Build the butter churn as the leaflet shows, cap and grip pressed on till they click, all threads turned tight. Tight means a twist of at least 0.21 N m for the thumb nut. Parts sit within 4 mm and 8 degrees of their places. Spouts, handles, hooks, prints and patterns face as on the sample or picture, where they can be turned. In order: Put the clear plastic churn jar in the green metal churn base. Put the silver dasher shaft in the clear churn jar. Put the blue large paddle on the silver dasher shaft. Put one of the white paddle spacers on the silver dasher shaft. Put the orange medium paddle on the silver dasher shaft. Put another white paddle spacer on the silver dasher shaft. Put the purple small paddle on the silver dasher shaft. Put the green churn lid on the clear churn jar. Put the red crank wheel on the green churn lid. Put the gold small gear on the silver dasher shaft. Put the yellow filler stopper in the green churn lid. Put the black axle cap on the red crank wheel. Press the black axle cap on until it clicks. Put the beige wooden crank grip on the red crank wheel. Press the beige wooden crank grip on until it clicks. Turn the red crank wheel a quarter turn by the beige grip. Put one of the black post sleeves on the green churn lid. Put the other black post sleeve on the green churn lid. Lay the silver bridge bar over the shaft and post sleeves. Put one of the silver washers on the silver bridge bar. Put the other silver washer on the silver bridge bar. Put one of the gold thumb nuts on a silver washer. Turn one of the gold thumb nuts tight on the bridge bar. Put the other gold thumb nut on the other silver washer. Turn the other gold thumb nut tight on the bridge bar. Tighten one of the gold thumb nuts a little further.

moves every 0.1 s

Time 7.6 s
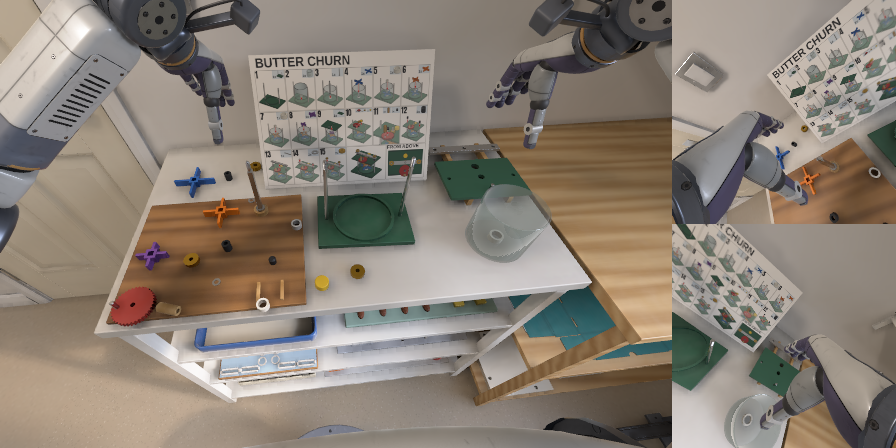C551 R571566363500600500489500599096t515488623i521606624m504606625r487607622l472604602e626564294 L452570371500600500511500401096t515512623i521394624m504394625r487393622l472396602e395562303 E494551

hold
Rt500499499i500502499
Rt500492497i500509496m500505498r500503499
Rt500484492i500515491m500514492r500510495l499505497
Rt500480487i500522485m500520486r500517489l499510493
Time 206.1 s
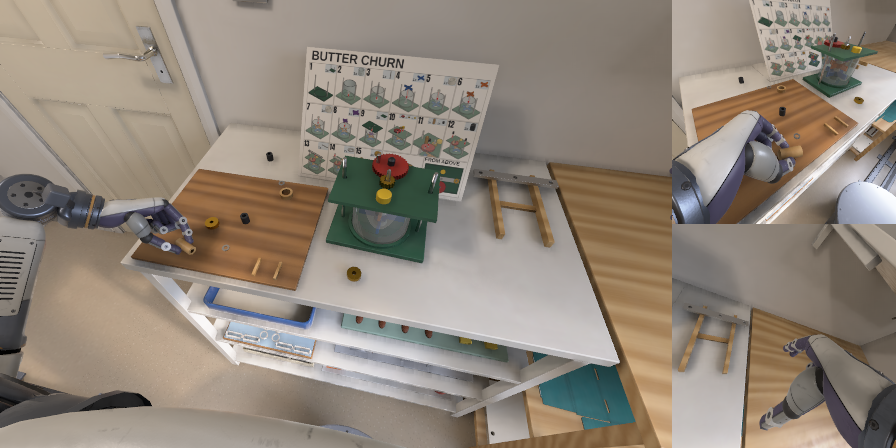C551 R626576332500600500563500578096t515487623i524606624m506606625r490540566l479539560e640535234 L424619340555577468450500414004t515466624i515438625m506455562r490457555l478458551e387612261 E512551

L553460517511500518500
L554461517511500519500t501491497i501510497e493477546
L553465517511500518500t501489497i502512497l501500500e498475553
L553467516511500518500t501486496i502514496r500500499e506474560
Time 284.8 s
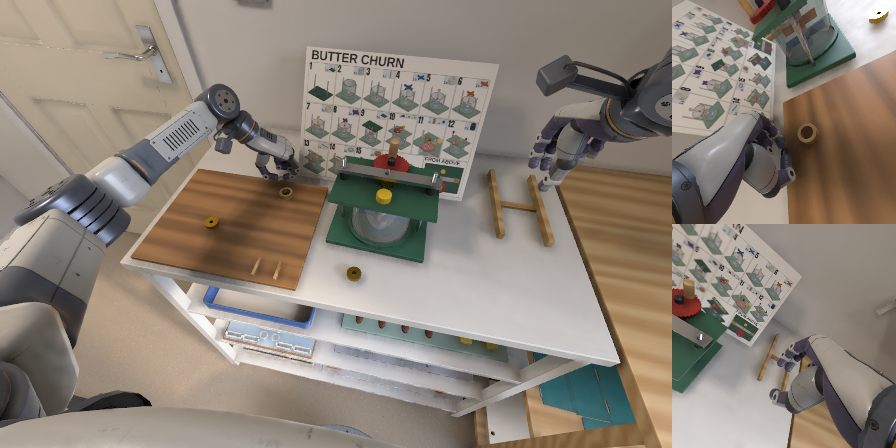C551 R580575342500600500528500596035t515522624i523572626m506572625r490541566l479539559e629517256 L466626396500600500401500489003t518467607i518442608m506456564r490458557l479460552e409580323 E512551

L517451492500498500500t500498499i501503499m500499500r500499500l500499500
L527449487500497500500m500500502r500500501l500500501
L536452482500497500500r500500502l501500502
L542457478500496500500m500501502e504486506
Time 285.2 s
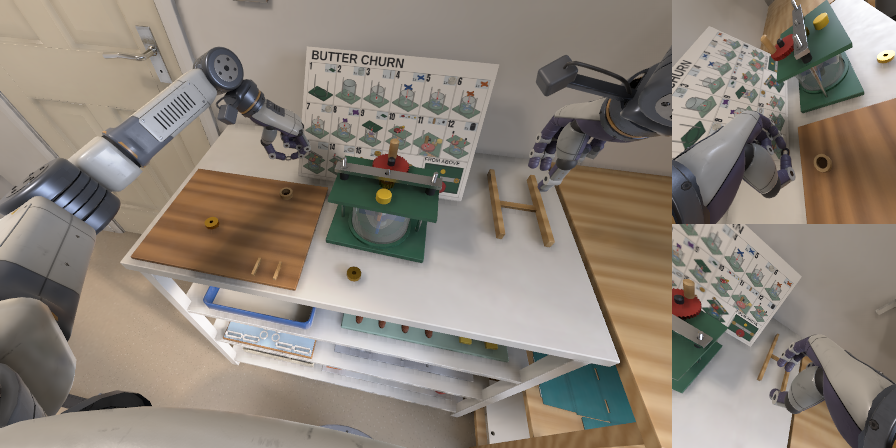C551 R580575342500600500528500596035t515522624i523572626m506572625r490541566l479539559e629517257 L475607391500600500401500486004t518467607i519442608m506455565r490458557l478459552e408574324 E512551

L546462477500496500500e508485508
L548468476499496500500
L550471475499495499500
L552475474500495499500
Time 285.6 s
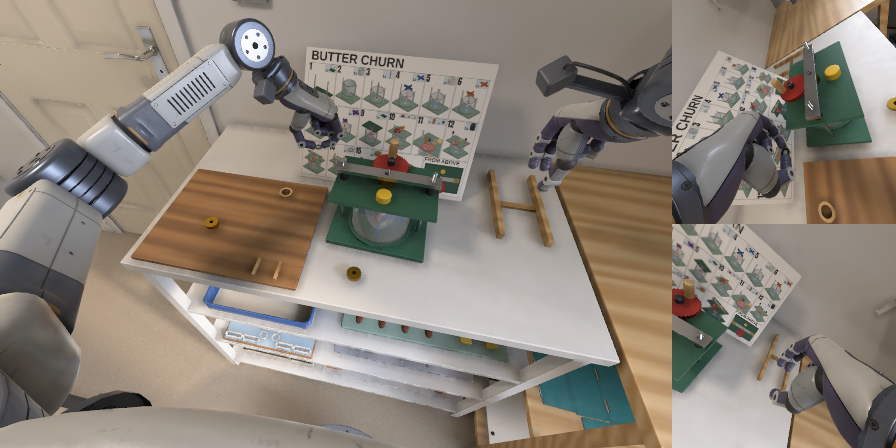C551 R580575342500600500528500596035t515522624i523572626m506572625r490541566l479539559e629517257 L494593382500600500402500480003t518467607i519442608m506456566r490458558l479459553e412569328 E512551

L552477474500495499500m500500501r500501501l500500501
L554480473500495500500
L555483473500495500500e532489512
L556487472500495500500e534489511
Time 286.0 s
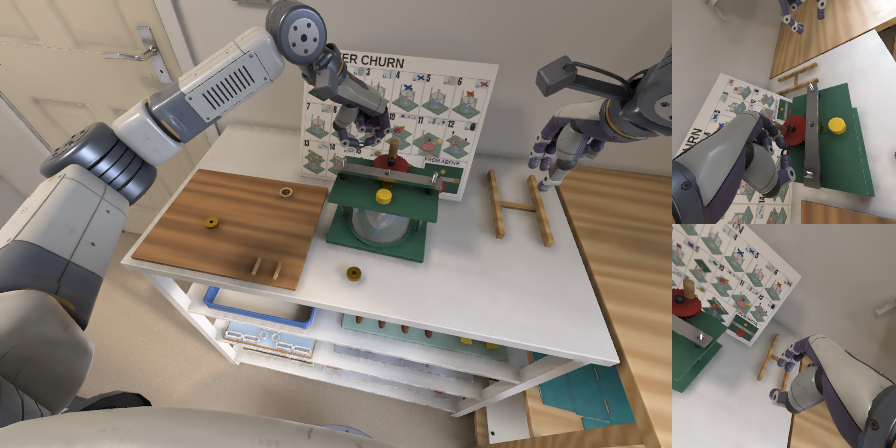C551 R580575342500600500528500596035t515522624i523572626m506572625r490541566l479539559e629517257 L513586373500600500403500474003t518467607i519442608m506456567r490458559l479459554e424566333 E512551

L556490472500495499500e538490510
L554495472500495499500
L551501474500495500500
L542507479500496500500
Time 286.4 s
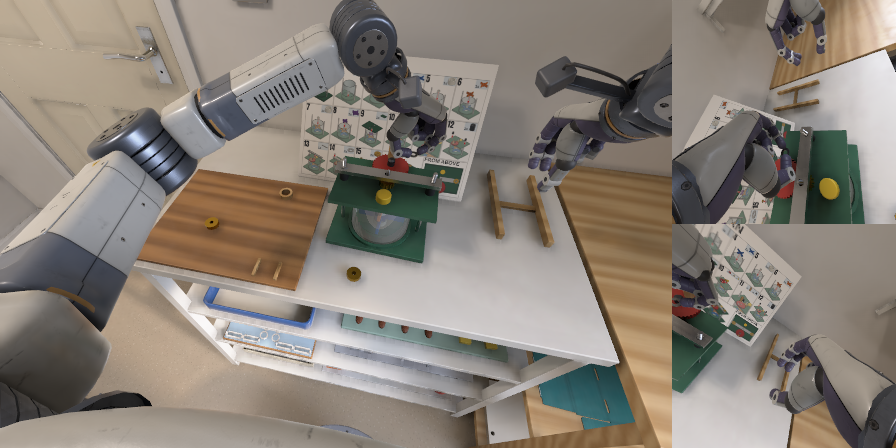C551 R580576342500600500528500596035t515522624i523572626m506572625r490541566l479539559e629517257 L537583360500600500406500467003t518467607i519442608m506456567r490459559l478459554e439563336 E512551

L529511486500497500500
L515511492
L505506497
hold
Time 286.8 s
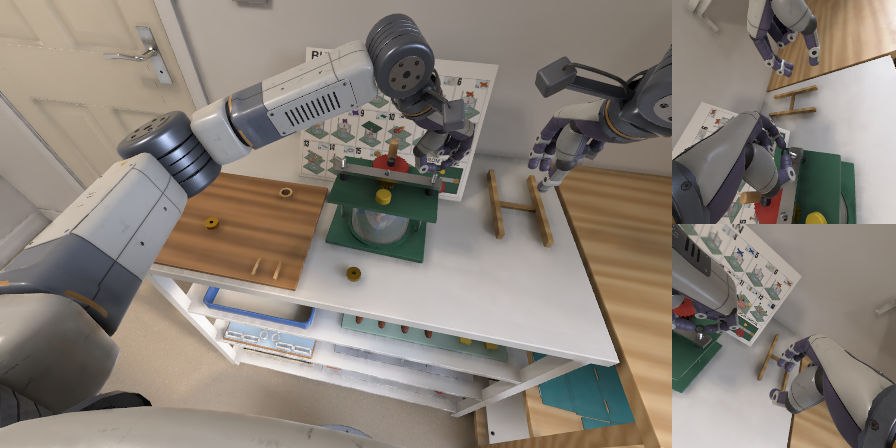C551 R580576342500600500528500596035t515522624i523572626m506572625r490541566l479539559e629517257 L545587356500600500407500464003t518467607i519442608m506456567r490459559l478459554e445564336 E512551

hold
hold
L501500500504500501500
L501500500507500503500
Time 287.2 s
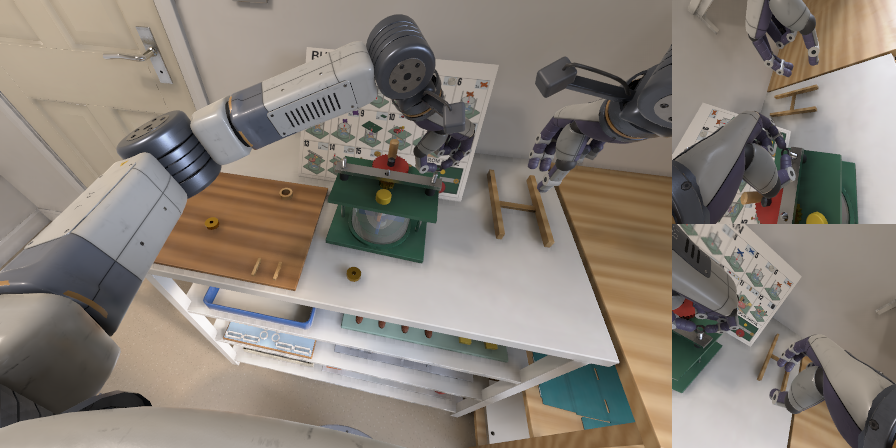C551 R580576342500600500528500596035t515522624i523572626m506572625r490541566l479539559e629517257 L545587356499600503407500464003t518467607i519442608m506456567r490459559l478459554e445564336 E512551

L501500499509500503500
L501499499508500503500
L501500499505500502500
hold
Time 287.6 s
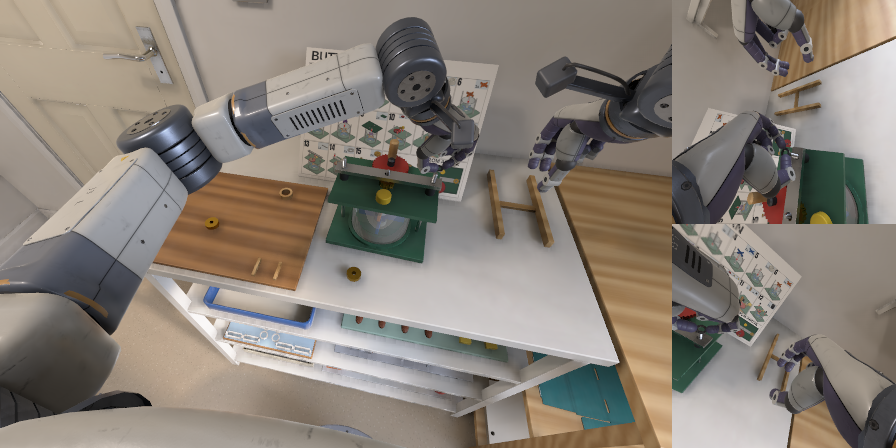C551 R580576342500600500528500596035t515522624i523572626m506572625r490541566l479539559e629518257 L545586356496599512407500464003t518467607i519442608m506456567r490459559l478459554e446562337 E512551

hold
hold
L499505500
L498510500
L498511500
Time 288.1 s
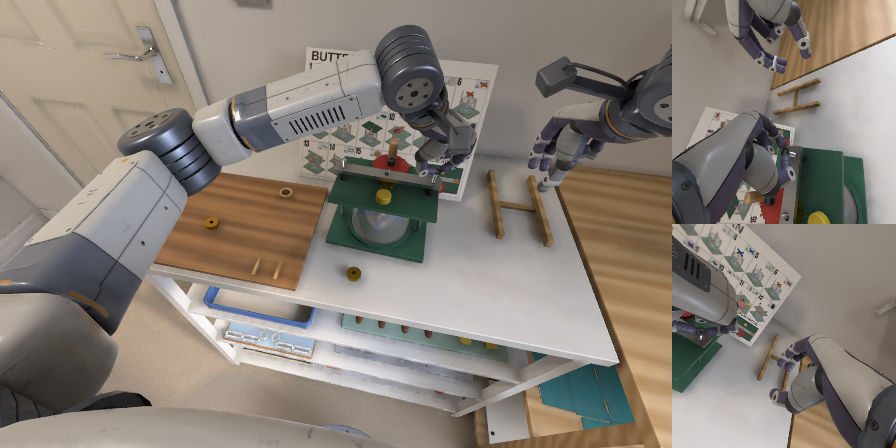C551 R580576342500600500528500596035t515522624i523572626m506572625r490541566l479539559e629517257 L545589356496599512407500464003t518467607i519442608m506456567r490459559l478459554e445563336 E512551

L499508500
L500505500
Li500504498
Lt500497499m500500499r500500499l500500499
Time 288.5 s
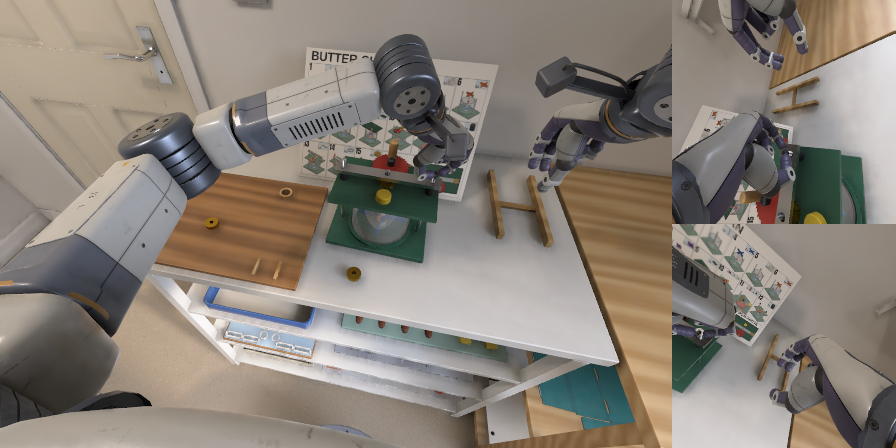C551 R580576342500600500528500596035t515522624i523572626m506572625r490541566l479539559e629517257 L545591356496599512407500464002t518467607i519443607m506456567r490459559l478459554e445565336 E512551

Lt500497498m500499499r500499499
Lt500497498i500503499m500499498r500499498
L500502500l500500499
L500507500t500498499i500504499m500500498l500499499
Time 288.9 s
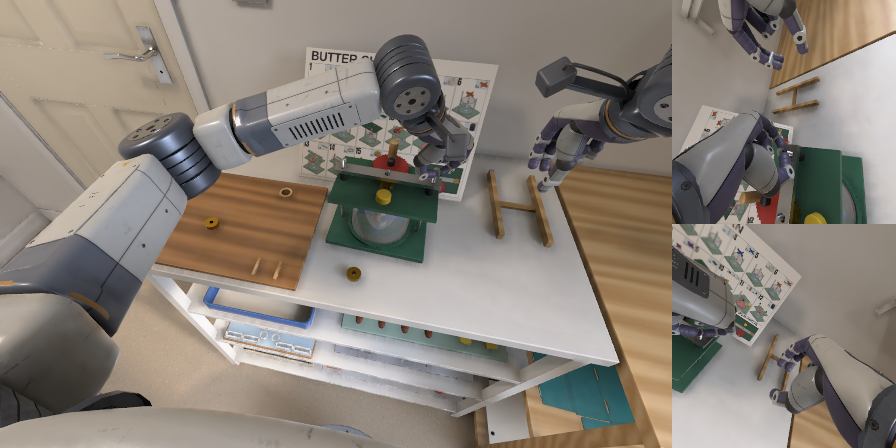C551 R580576342500600500528500596035t515522624i523572626m506572625r490541566l479539559e629518257 L545591357496599512407500464000t518464605i519444607m506455565r490458558l478459553e445565336 E512551

L499510500t500497500i501504499r499499499l500499498
L499511500t501497499i501505498r499499498
L499508500t500499500i500502499r500500499l501500500
L499505500t500500499i500500499m500500501r501501501l500501501
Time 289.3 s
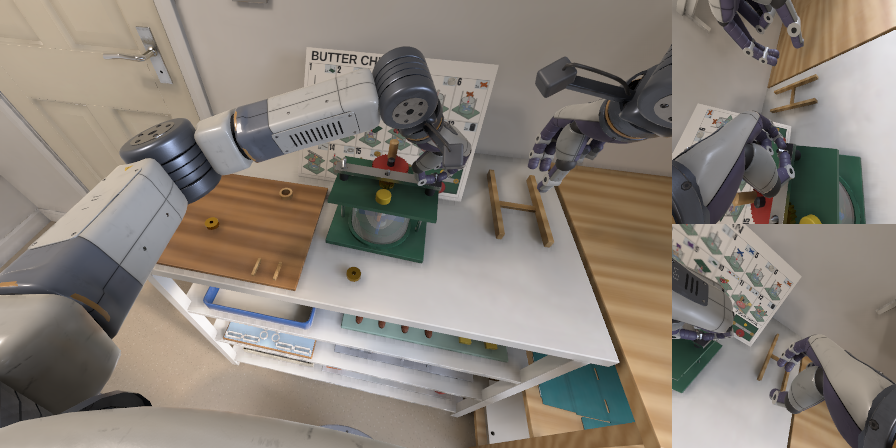C551 R580576342500600500528500596035t515522624i523572626m506572625r490541566l479539559e629517257 L545594356496599512407500464000t518464605i519444607m506456564r490457556l478458551e445566336 E512551

Lt500503500i500498500
Lt500505501i500496500
Lt499510501i498489500m500500503r500501502l500500502
Lt499507500i498489500m500501505r500502503l501501504
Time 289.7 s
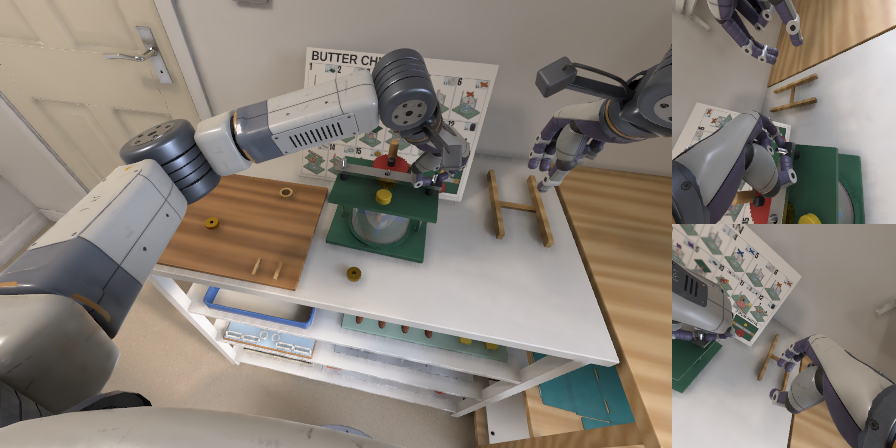C551 R580576342500600500528500596035t515522624i523572626m506572625r490541566l479539559e629518257 L545594356496599512407500464007t518469606i518439607m506456565r491458558l478459553e444567336 E512551

Lt499504500i499493500m500500506r500503504
Li500498501m500500506r500502503l500500503
Lt500500501m500500505l500500502
Lr500500502
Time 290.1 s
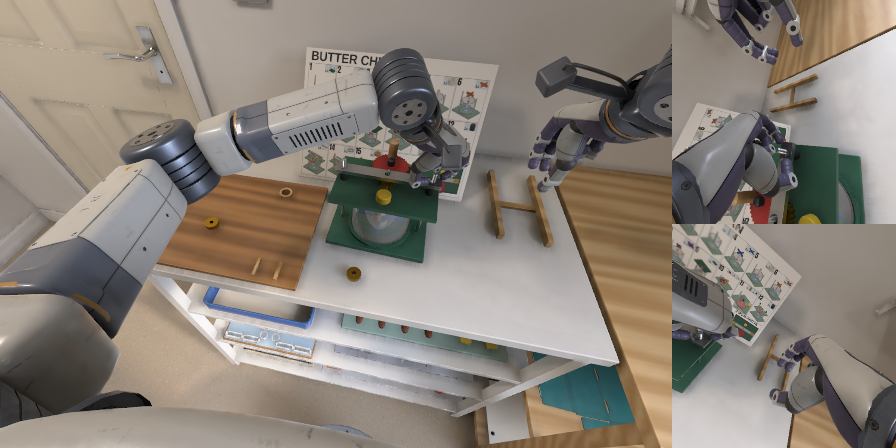C551 R580576342500600500528500596035t515522624i523572626m506572625r490541566l479539559e629518257 L545594356496599512407500464014t517473606i517432608m506456573r491461562l478460557e444567336 E512551

Lr499499504l501501503
hold
Lr500499501l500500501
Lt500503500i499497500r500499501
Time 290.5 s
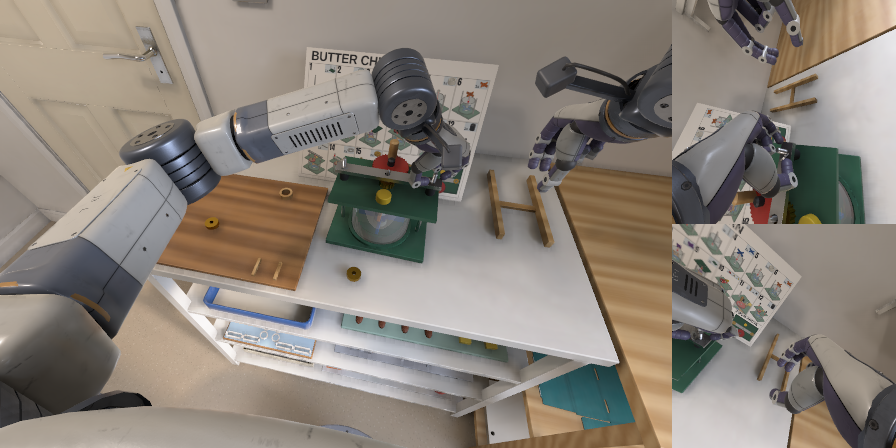C551 R580576342500600500528500596035t515522624i523572626m506572625r490541566l479539559e629517257 L545594356496599512407500464014t517473606i518432608m506456574r490460565l479460559e444567336 E512551

hold
Li499497500l501501501
hold
Lt500502500i500498500
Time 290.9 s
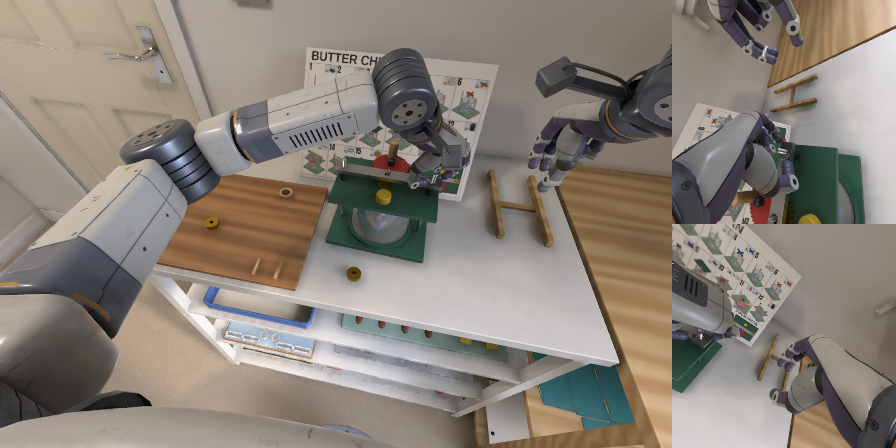C551 R580576342500600500528500596035t515522624i523572626m506572625r490541566l479539559e629517257 L545594356496599512407500464019t517476606i517429608m506456574r490460566l479461560e444567336 E512551

Lt499502500
L500500499t499504500i500497500
hold
hold
hold
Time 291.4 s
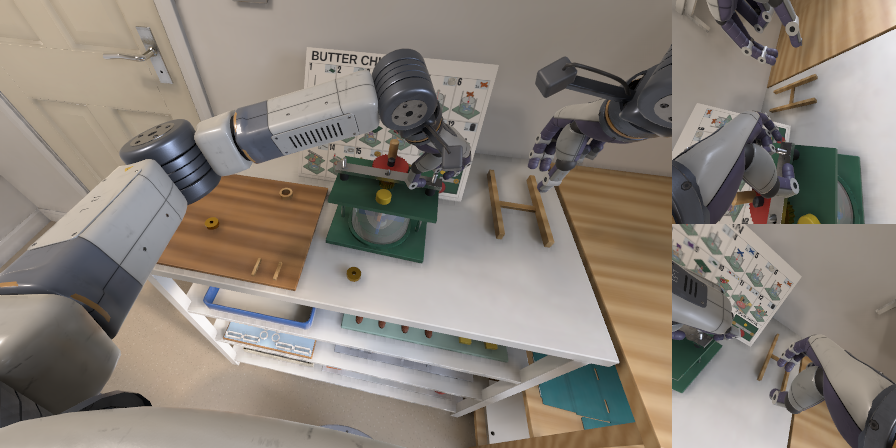C551 R580576342500600500528500596035t515522624i523572626m506572625r490541566l479539559e629517257 L545594356496599512407500464024t516480606i517426608m506456574r490460566l479461560e444567336 E512551

Lt500502500i500498500
hold
Lt499503501i499497500
hold
hold
Lt500501500
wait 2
L500496500
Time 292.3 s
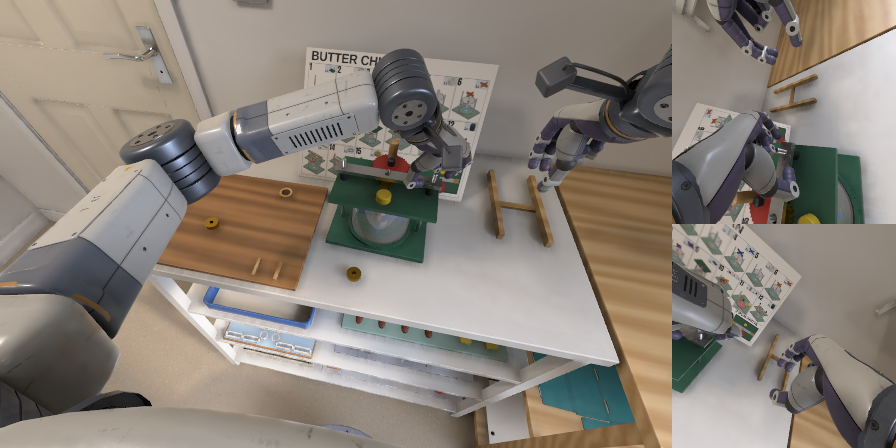C551 R580576342500600500528500596035t515522624i523572626m506572625r490541566l479539559e629517257 L545594356496599512407500464029t516484607i516423608m506456574r490460566l479461560e444567336 E512551

L500493500e499493501
L500489500
L501489500t499504504i499494507
L505491503497500499500t499505506
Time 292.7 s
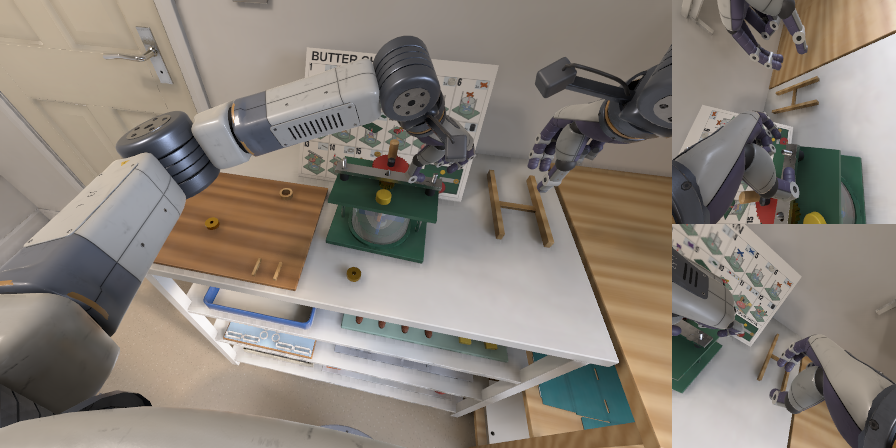C551 R580576342500600500528500596035t515522624i523572626m506572625r490541566l479539559e629518257 L545590356496599512407500464033t515486609i515419612m506456574r490460566l479461560e445564336 E512551

L509493505494500498500
L512495507491500497500t500503504
L512496506492500497500
L508498504494500497500t500501501
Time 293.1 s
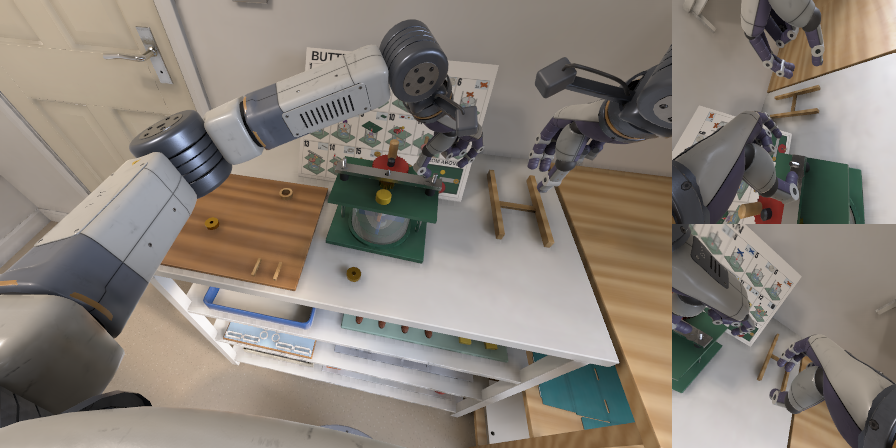C551 R580576342500600500528500596035t515522624i523572626m506572625r490541566l479539559e629518257 L549588358499600502407500464038t515490614i515417615m506456574r490460566l479461560e449564336 E512551

hold
L500500500
hold
hold
L501499501t500502503i500498503
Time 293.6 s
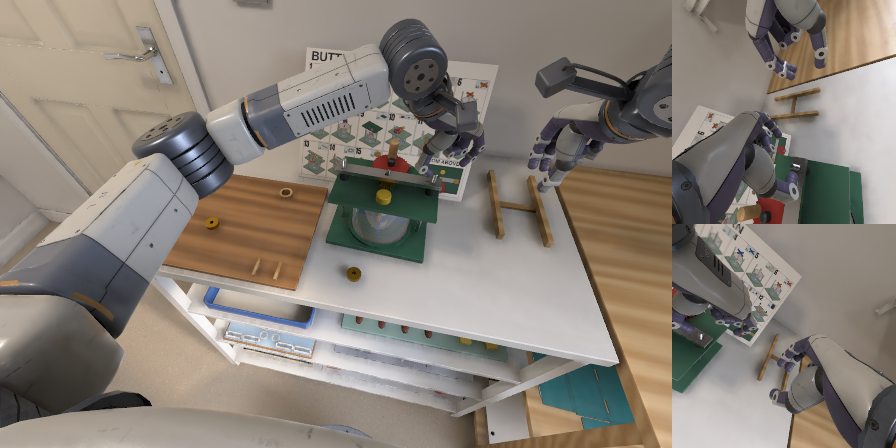C551 R580576342500600500528500596035t515522624i523572626m506572625r490541566l479539559e629518257 L550588358501600500407500464039t515490614i515417615m506456574r490460566l479461560e449564336 E512551

Lt500503505i500496507
L502500501t500502505
L503501501t500502504i500497505
L503502501t501502505i500498504
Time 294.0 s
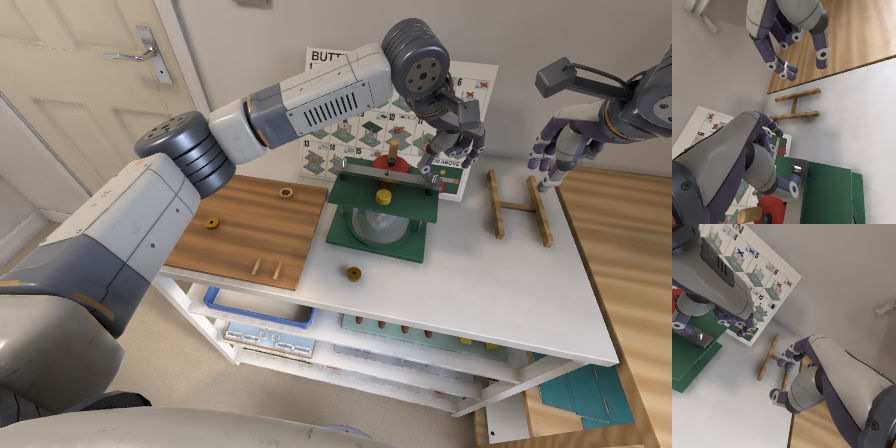C551 R580576342500600500528500596035t515522624i523572626m506572625r490541566l479539559e629518257 L551588359501600500407500464044t515493620i515412622m506456574r490460566l479461560e450564336 E512551

L503503501t502502504
Lt501502502
Lt499501501
hold
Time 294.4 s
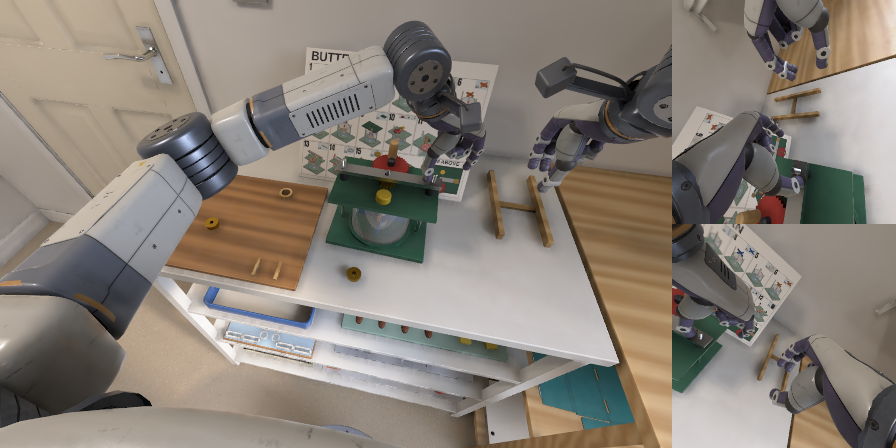C551 R580576342500600500528500596035t515522624i523572626m506572625r490541566l479539559e629518257 L551589359501600500407500464047t515496624i515410625m506456574r490460566l479461560e451565336 E512551

Lt499501500
hold
L500501500
L500503500
L500504500
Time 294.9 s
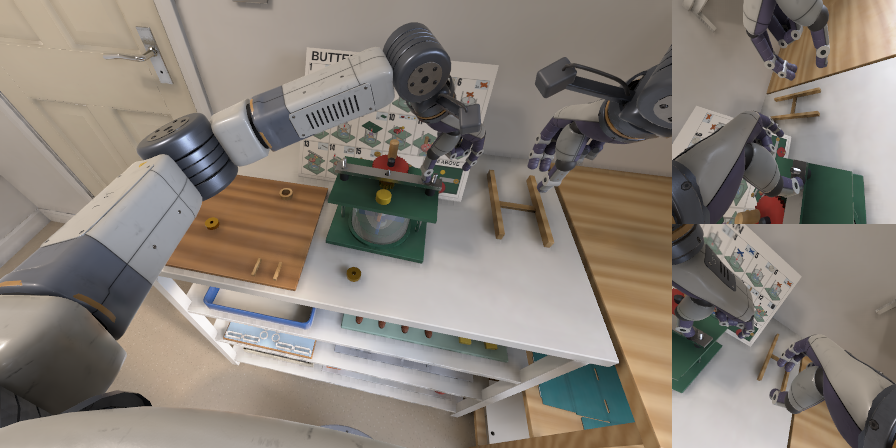C551 R580576342500600500528500596035t515522624i523572626m506572625r490541566l479539559e629518257 L551590359501600500407500464048t515496624i515410625m506456574r490460566l479461560e451565336 E512551

L500504500
L500503500
L500503500500500501500
hold
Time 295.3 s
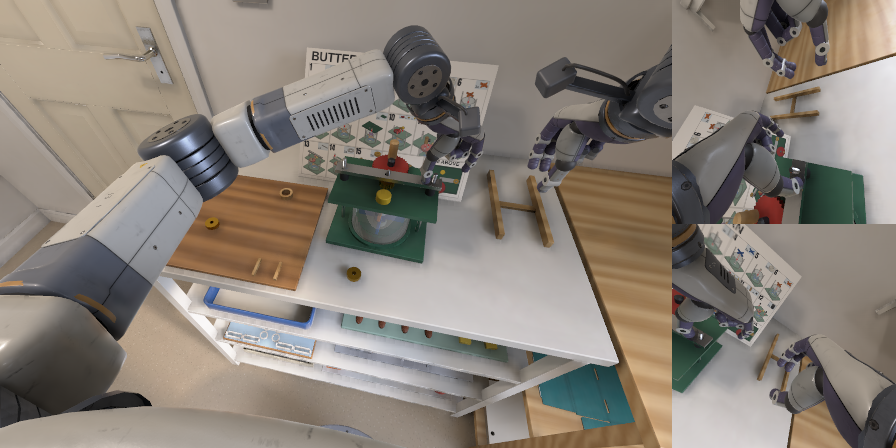C551 R580576342500600500528500596035t515522624i523572626m506572625r490541566l479539559e629518257 L551590359500600500407500464048t515496624i515410625m506456574r490460566l479461560e451565336 E512551

L499502502
L497502503
L494502505
L492502505
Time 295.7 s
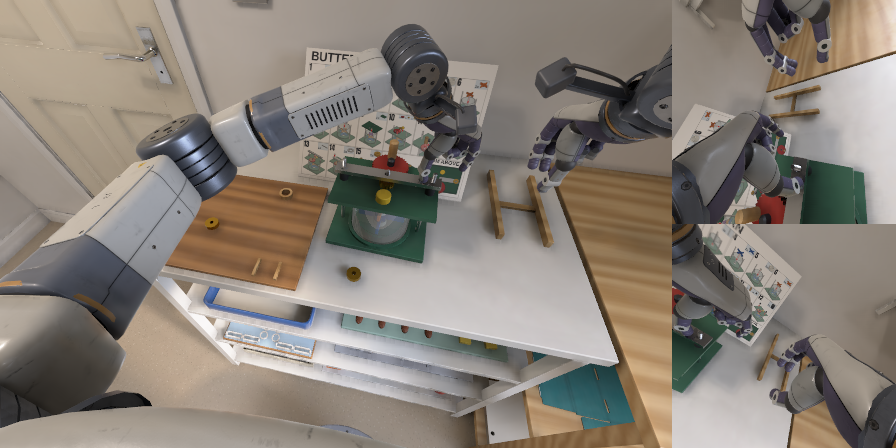C551 R580576342500600500528500596035t515522624i523572626m506572625r490541566l479539559e629518257 L550590360499600500407499464048t515496624i515410625m506456574r490460566l479461560e450565336 E512551

L491502506
L491502505
L491502505
L491502504
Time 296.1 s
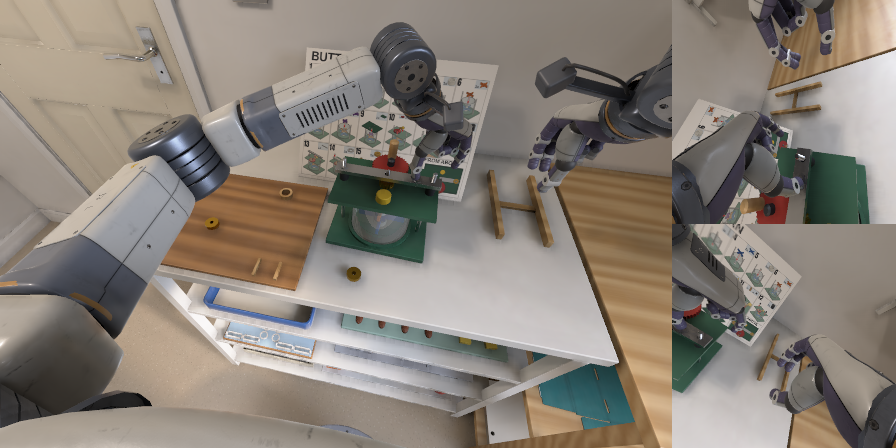C551 R580576342500600500528500596035t515522624i523572626m506572625r490541566l479539559e629518257 L547590362499600500407499464048t515496624i515410625m506456574r490460566l479461560e448565336 E512551

L492502503
L493502502
hold
L497502501
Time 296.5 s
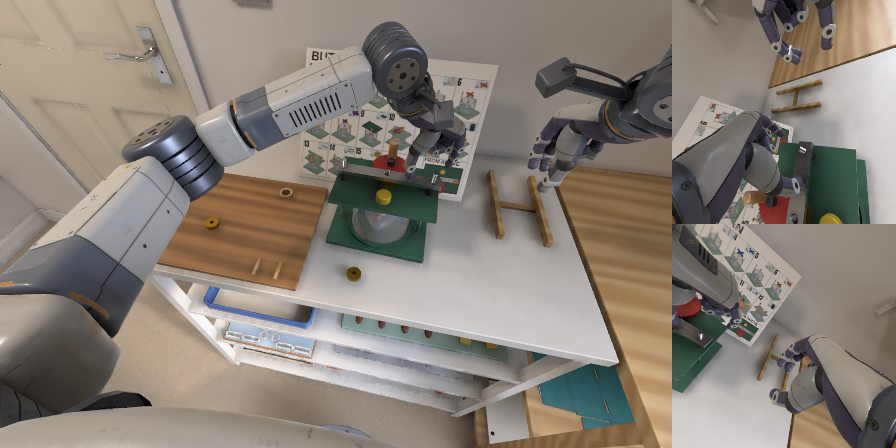C551 R580576342500600500528500596035t515522624i523572626m506572625r490541566l479539559e629518257 L545590363499600500407499464048t515496624i515410625m506456574r490460566l479461560e446566336 E512551

hold
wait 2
L500500501
L500498501t499499499i500502497
L500495501t500497499i501502500l500500499
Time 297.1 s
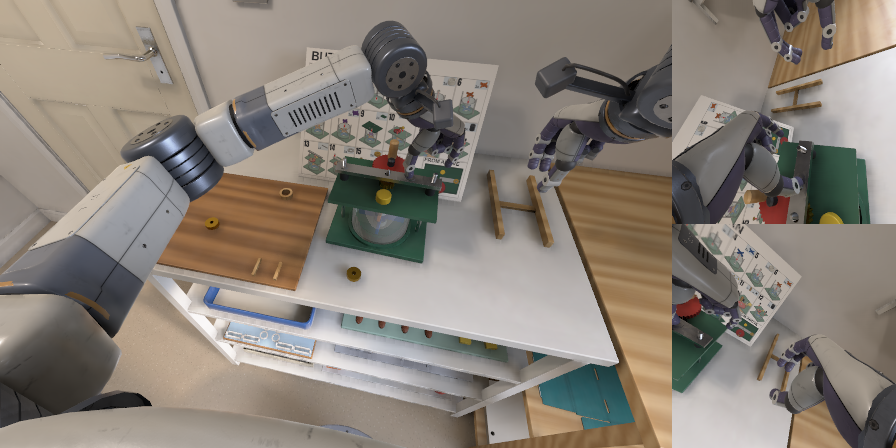C551 R580576342500600500528500596035t515522624i523572626m506572625r490541566l479539559e629518257 L544590363499600500407499464047t515496623i515411624m506456574r490460566l479461560e445566336 E512551

L500493500t500493501i500506501m500500498r500500498l500500498
L499493499500501499500t501490500i501510500m500500497r500500497l500500497
L498495498500503500500t500502499i500501496m500500501r500501500l500500501
L496498498500506500500t500501493i500499492m500500502r500500501l500500501
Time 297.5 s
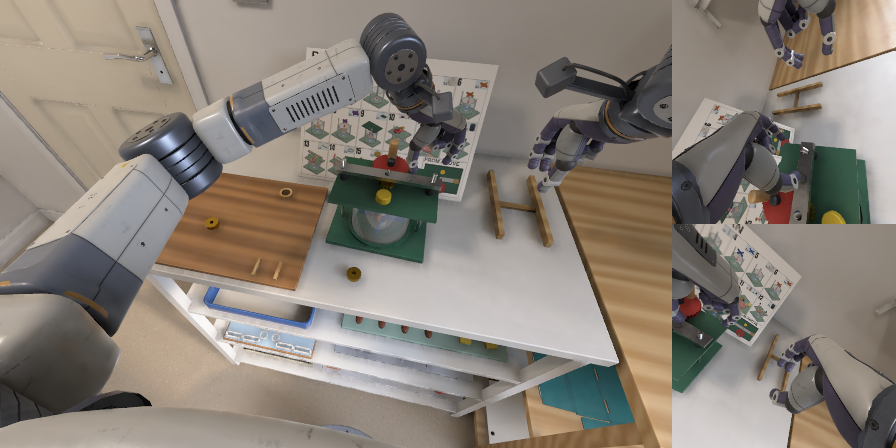C551 R580576342500600500528500596035t515522624i523572626m506572625r490541566l479539559e629518257 L544588362500600500406500465035t515488624i515419624m506456572r490460564l479461558e445565336 E512551

L494501498500509500500t500500489i500497492
L493503497500511500500t500494486i499501492
L492503496500512500500t500497491i500503492
L492502496500513500500t501495494i501504493
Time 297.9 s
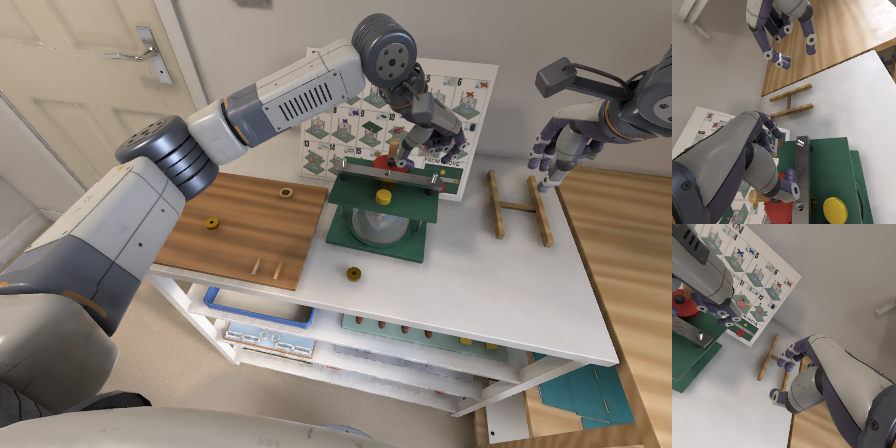C551 R580576342500600500528500596035t515522624i523572626m506572625r490541566l479539559e629518257 L541588361500600500402500479034t516486610i515419612m506456574r490460566l479461559e443566336 E512551

L491502496500514500500t501496497i501505495
L491503496500514500500t501495498i501505498e494500500
L491503496500514500500t500495499i500504499
L493502496500512500500t500495500i500505500
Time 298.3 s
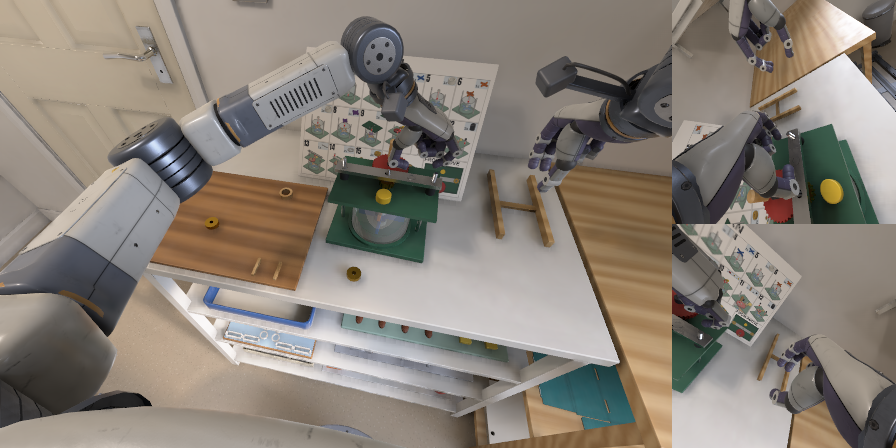C551 R580576342500600500528500596035t515522624i523572626m506572625r490541566l479539559e629517257 L538589360500600500400500498026t516481607i516425608m506456574r490460566l479461559e441566336 E512551

L494502496500510500500i500505500
L495502497500507500500i501505500
L496501499500505500500i501505500
L498500500500503500500t500499500
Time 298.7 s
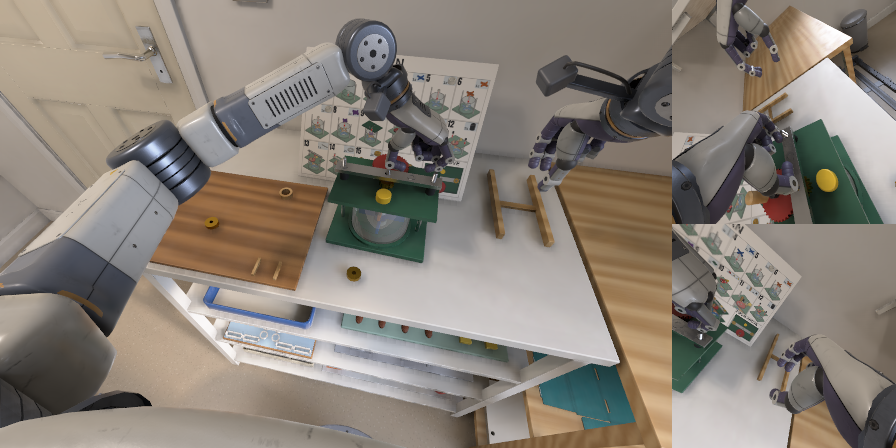C551 R580575342500600500528500596035t515522624i523572626m506572625r490541566l479539559e629517257 L536589358500600500400500509019t516477607i517431608m506456574r490460566l479461559e440567336 E512551

Lt501497500i500502500
Lt500500499i500501499
Lt500497499i500504499m500500498r500500499l500499499
Lt500500499i500501500m499500500r500500501l500500501
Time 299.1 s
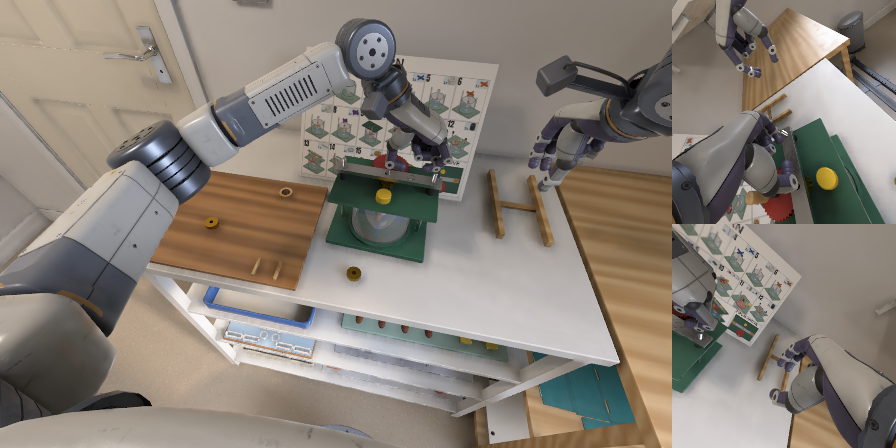C551 R580575342500600500528500596035t515522624i523572626m506572625r490541566l479539559e629517257 L536589358500600500401500510016t517476606i517433607m506456574r490460566l479461559e440567336 E512551

L500501500500497500500t500497499i500503499m500500499r500500499l500500499
L501500500500492500500t501499501i500498501m500500501r500500501l500500501
L501500500500487500500
L501500500500484500500
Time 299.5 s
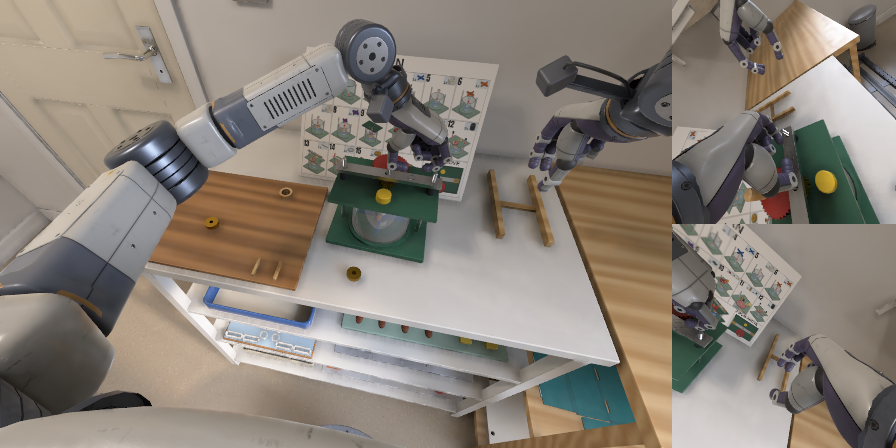C551 R580575342500600500528500596035t515522624i523572626m506572625r490541566l479539559e629517257 L536589358500600500400500501013t517473607i518433608m506456574r490460566l478461559e439567335 E512551

L500500500500484500500
L500500500500486500500
L500502500500490500500
L500507500
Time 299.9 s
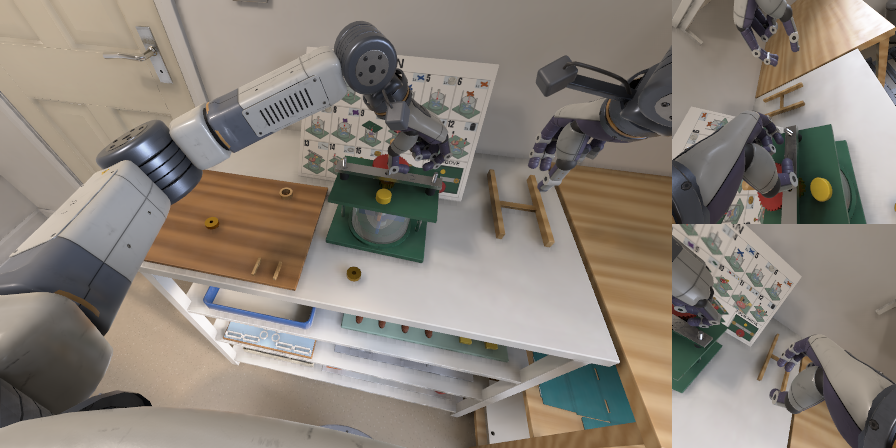C551 R580575342500600500528500596035t515522624i523572626m506572625r490541566l479539559e629517257 L536590358500600500402500482014t518473607i518433608m506456574r490460566l478461560e437567335 E512551

L500510500
L500511500
L500509501
L500507500
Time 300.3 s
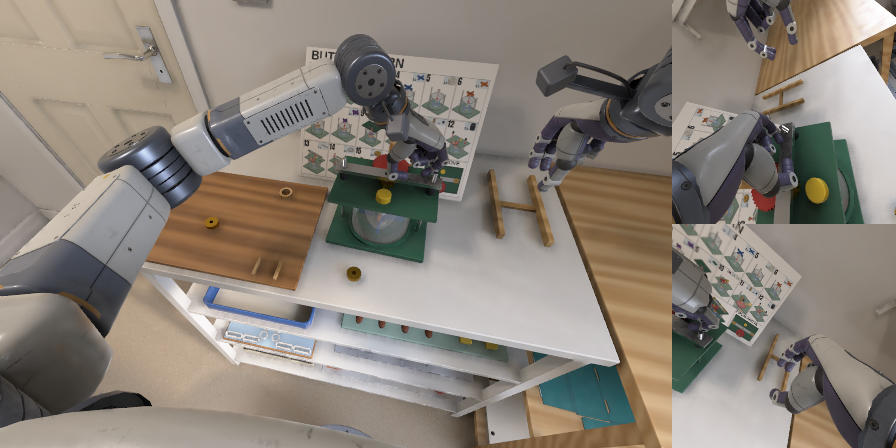C551 R580575342500600500528500596035t515522624i523572626m506572625r490541566l479539559e629517257 L536594358500600500402500481014t518473607i518433608m506456574r490460566l478461560e437569335 E512551

L500505500
hold
L500503500t499501499
Lt500495499i500505500
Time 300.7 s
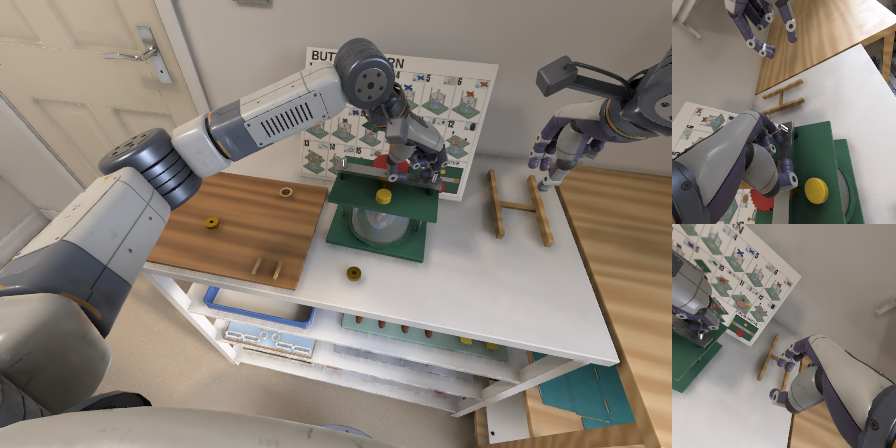C551 R580575342500600500528500596035t515522624i523572626m506572625r490541566l479539559e629517257 L536594359500600500402500481014t517474606i518433607m506456574r490460566l478461560e436570335 E512551

Lt500495500
Lt500496500
Li500504501
Lt500499500i500504501
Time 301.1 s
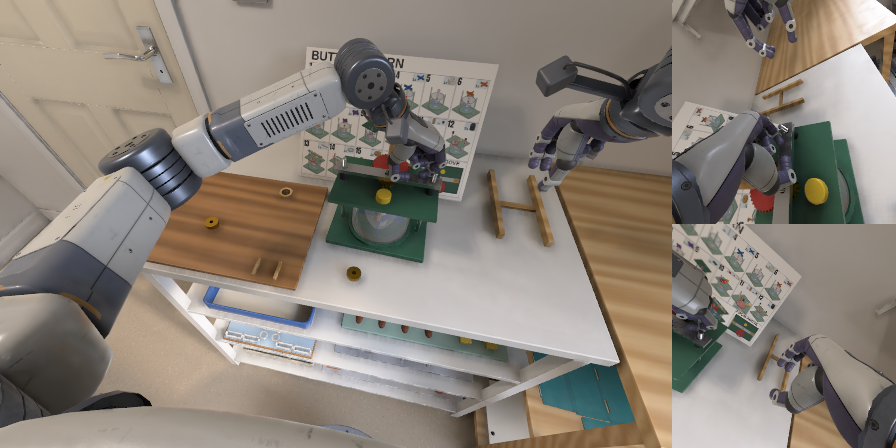C551 R580575342500600500528500596035t515522624i523572626m506572625r490541566l479539559e629517257 L536594359500600500402500481007t517469606i518438607m506456574r490460566l478461560e436570335 E512551

Lt500498500i500504500
Lt500497500i500504500
Lt500496500i500504500
Lt500498500i500502500
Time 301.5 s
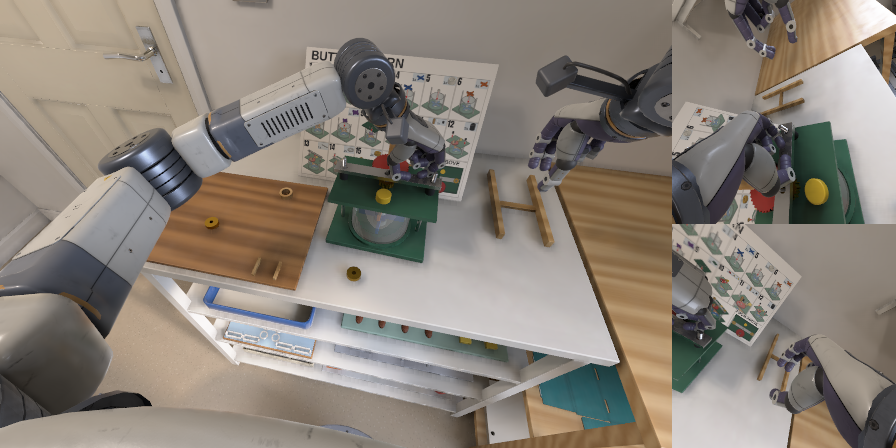C551 R580575342500600500528500596035t515522624i523572626m506572625r490541566l479539559e629517257 L536594359500600500402500481003t517467607i518441608m506456574r490460566l478461560e436570335 E512551

Lt500499499r500500499l501500499
Lt501497498i501504498m500500497r500500497l501500498
Lt501495497i501506497l501500497
Lm500500497r500500497
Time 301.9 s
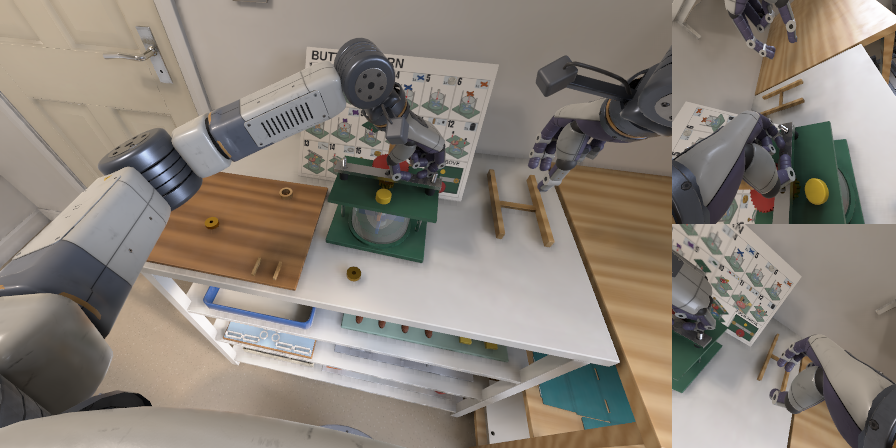C551 R580575342500600500528500596035t515522624i523572626m506572625r490541566l479539559e629517257 L536594359500600500402500481003t517467606i518441607m506456571r490460564l479461557e436570335 E512551

Lt501494497m500500497r500500497l501500497
Lm500500497r500500497
Lm500500497r500500497l500500498
Lm500500497r500500497l500500498
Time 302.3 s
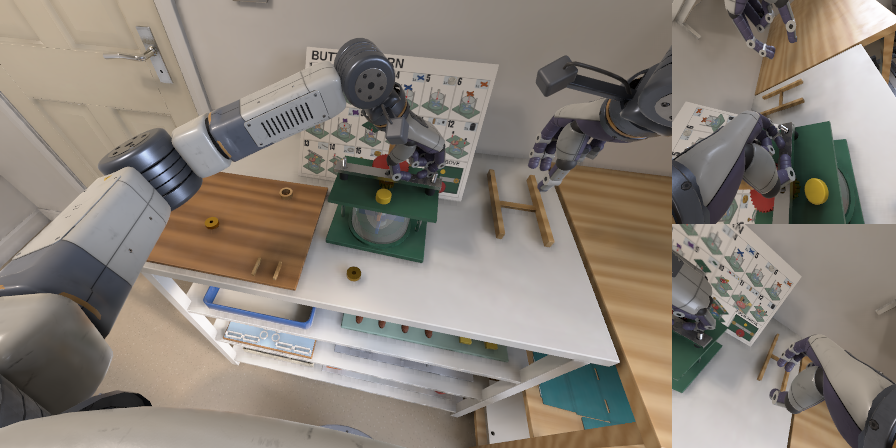C551 R580575342500600500528500596035t515522624i523572626m506572625r490541566l479539559e629517257 L536594359500600500402500481003t518467606i518441607m506456568r490460561l479461555e436570335 E512551

hold
L500502500m500500497r500499497l500499498
L500500500
L500497500
L500494500m500499498r499499499l500499499
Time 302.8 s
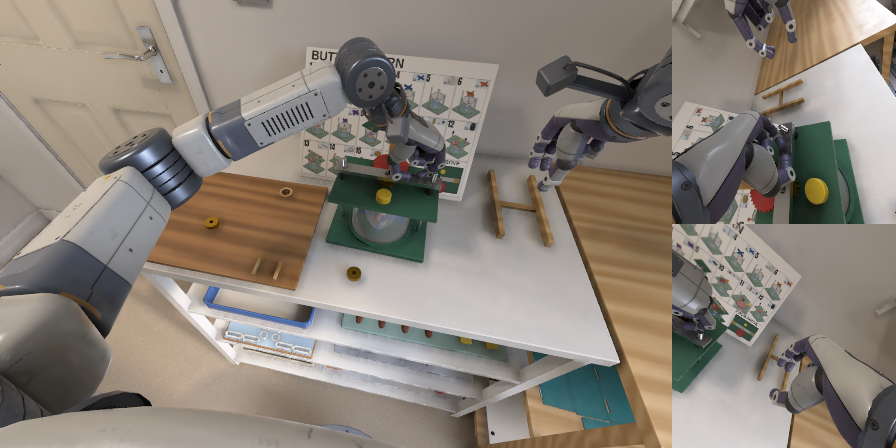C551 R580575342500600500528500596035t515522624i523572626m506572625r490541566l479539559e629517257 L536594358500600500402500481003t518467606i518441607m506456565r491459557l479460552e437569335 E512551

L500491500
L500490500
L500489500t500494497i501506497r500499499l500499499
L501490500
